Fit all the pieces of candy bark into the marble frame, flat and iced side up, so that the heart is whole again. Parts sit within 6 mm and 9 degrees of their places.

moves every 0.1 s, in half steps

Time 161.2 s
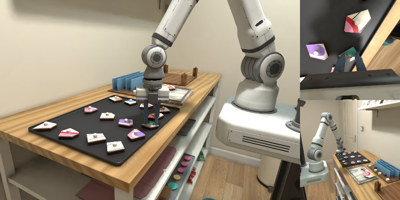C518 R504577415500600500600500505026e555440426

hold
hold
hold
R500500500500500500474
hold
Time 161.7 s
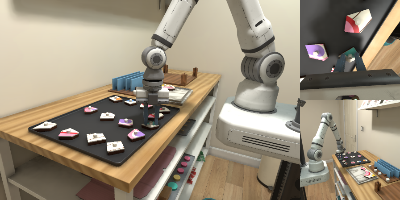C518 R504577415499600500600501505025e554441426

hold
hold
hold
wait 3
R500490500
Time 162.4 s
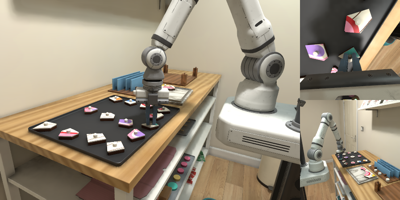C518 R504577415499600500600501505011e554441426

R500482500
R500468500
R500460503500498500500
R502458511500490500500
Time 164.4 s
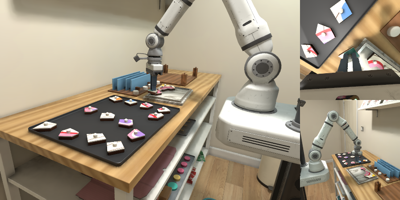C518 R507566490500600499468501595011e563438462

R504506587502438501500
R502504563503454500500
R501506540503470500500
R502504518502484501500
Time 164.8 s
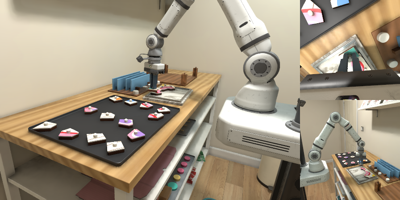C518 R507567504500600501437499577011e561441468

R501504506
R502502501500500500500
R500500500
hold
hold
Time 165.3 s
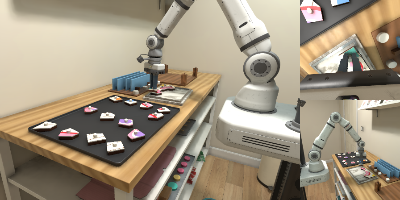C518 R508567505500600501436499577011e561441469

hold
R498502499
R498506499
R498512499
R500516500
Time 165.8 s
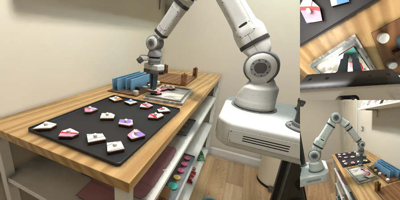C518 R507569505500600501436499577011e560442469

R500518500
R500518500
R500518500
R500516500
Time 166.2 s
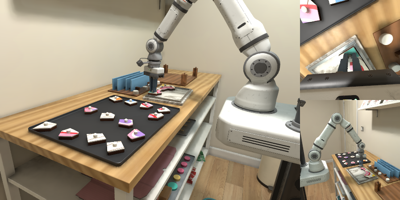C518 R507573505500600501436499577011e558444471

R500512500
R498508499
R498506499
R498504499
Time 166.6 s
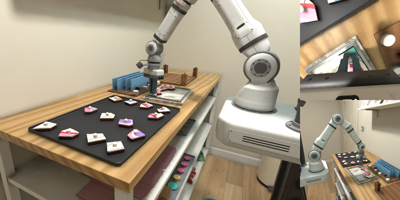C518 R507575505500600501436499577011e557445471

R500502500
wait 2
R500500500500500500515
R500498500
hold
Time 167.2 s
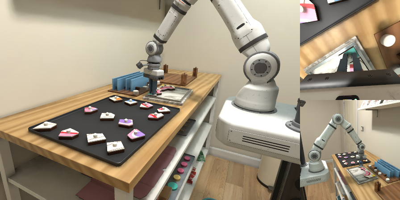C518 R507575505500600500436499577018e557445471

hold
hold
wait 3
R500492500
R500484500
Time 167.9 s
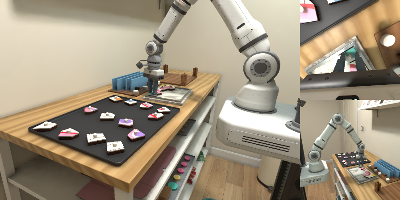C518 R507574505500600500436499577026e557444471

R500474497
R499470494500502500500
R497468480500504500500
R495474462500506500500
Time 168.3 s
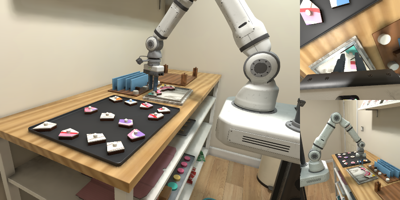C518 R507569503500600501437499578026e560442468

R491482437500510500500
R489494413498514499500
R485498398500518500500
R484500388500518500500
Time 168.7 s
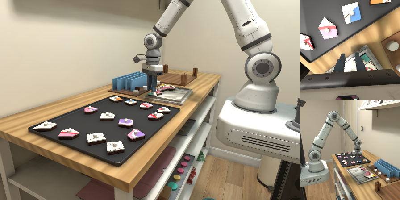C518 R505567490500600500443500582026e561439460

R484498385500520500500
R482500384498520499500
R482500384497520500500
R482500384497518500500
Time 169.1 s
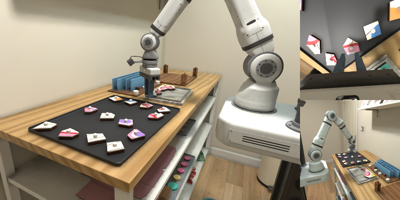C518 R501567464500600501457499590026e560437449

R484500385499520502500
R481500386500520500500
R481500386498520499500
R482500384498518499500
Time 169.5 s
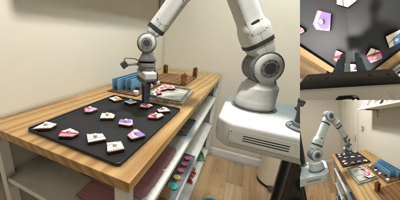C518 R498567443500600501468499595026e559437439

R482500384499520502500
R482500384499520502500
R481500386497520500500
R482502388498518499500
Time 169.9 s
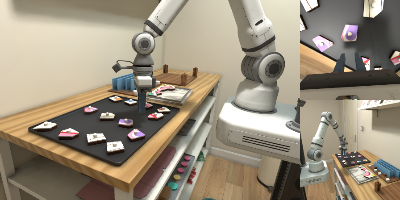C518 R494567417500600501483499598026e556439429

R483504397498516499500
R487508409499514502500
R489508436499512502500
R493508458
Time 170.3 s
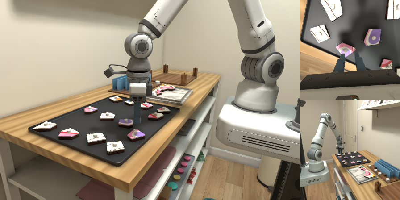C518 R492568399499600501493499600026e554442420

R494506481498504499500
R499506492
hold
hold
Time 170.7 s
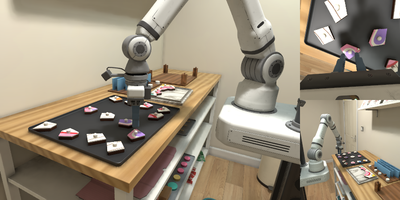C518 R491569396500600500495500600026e552444418

hold
R499506502
R500514500
R500522500
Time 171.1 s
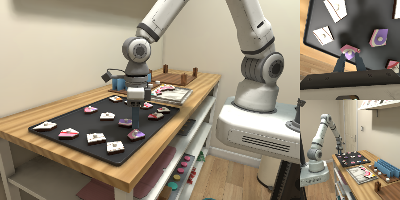C518 R491571396500600500495500600026e552444418

R500528500
R502528501
R500526500
R500518500
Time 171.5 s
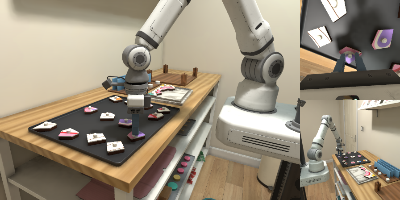C518 R491576396500600500495500600026e549447417

R500512500
hold
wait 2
R500500500500500500474
hold
